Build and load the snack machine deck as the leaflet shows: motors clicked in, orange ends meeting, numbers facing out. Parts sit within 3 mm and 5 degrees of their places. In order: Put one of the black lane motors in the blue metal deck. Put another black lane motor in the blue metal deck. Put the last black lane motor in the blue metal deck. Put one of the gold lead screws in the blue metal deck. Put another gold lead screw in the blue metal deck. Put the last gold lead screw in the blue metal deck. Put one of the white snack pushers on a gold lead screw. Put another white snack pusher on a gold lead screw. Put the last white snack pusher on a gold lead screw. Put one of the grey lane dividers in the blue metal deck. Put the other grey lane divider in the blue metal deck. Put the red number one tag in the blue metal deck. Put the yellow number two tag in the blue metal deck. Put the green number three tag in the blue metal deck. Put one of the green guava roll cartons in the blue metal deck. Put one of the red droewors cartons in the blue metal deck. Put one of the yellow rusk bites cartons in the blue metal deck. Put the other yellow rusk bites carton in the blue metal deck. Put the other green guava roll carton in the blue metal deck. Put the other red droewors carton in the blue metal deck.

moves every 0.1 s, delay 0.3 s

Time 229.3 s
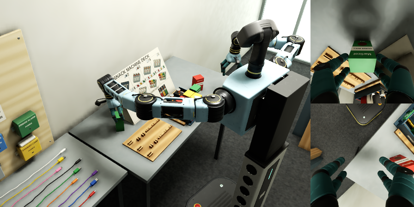C538 R619747637500600499400500492076t518454631i519546631m481545631r481454631e694693621 L456764554521598504480500598057t519536631i519463631m481463631r481537631e496701496

Lt500492499i500513498m500513498r500487498
Lt500491499i500515498m500515498r500486498
Li500514498
L501495499
L501487499
L501476500
L501465499
L507456497500501500500
L517450494500503500500
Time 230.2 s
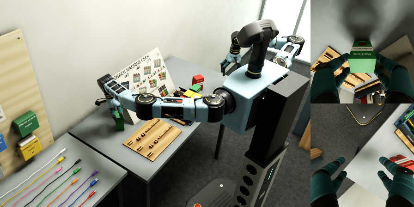C538 R619747637500600499400500492076t518454631i519546631m481545631r481454631e694693621 L456762554521598504480500598052t519534631i519465631m481466631r481534631e496700495

L532452494500507500500
L546457495500510500500
L555465499500513499500e501488478
L560472505500514499500e501489487
L562477511499515499500
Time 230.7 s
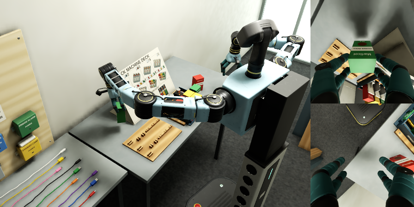C538 R619747637500600499400500492076t518454631i519546631m481545631r481454631e694693621 L461745553520598504483500599052t519534631i519465631m481466631r481534631e495694489

L563481515499515499500
L564483519500515499500
L563486522500515498500
L562488525500515498500
L562489528500514499500
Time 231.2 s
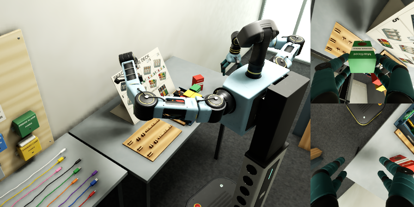C538 R619747637500600499400500492076t518454631i519546631m481545631r481454631e694693621 L488732557519598499506500600052t519534631i519465631m481466631r481534631e496689484

L561491530500514499500e504492538
L561492531500514499500e507490542
L560493531500513499500
L560494532500513499500
L560495533501513499500
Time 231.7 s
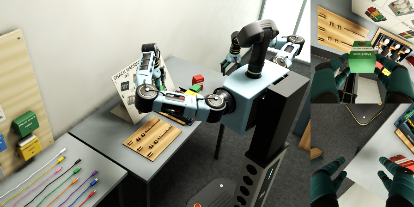C538 R619747637500600499400500492076t518454631i519546631m481545631r481454631e694693621 L511727567519598495525500597052t519534631i519465631m481466631r481534631e496687495

L560496533501512499500
L560498533501512499500
L560499533500511499500
L560500532500511500500
L560502532501510500500
